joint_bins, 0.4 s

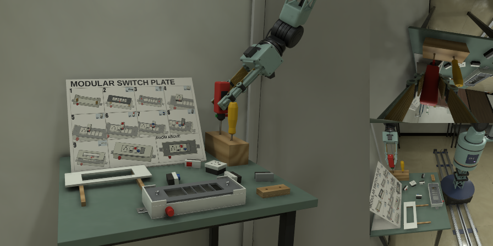R joints 87 50 99 -114 -52 39, 311 -810 189, 72 -1 -69, 0 100 -2, 42. Torso joints 152. Camera 812 219 344, -33 -92 -20, -94 33 1

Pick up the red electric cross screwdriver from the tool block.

127 113 133 129 129 128 44 128
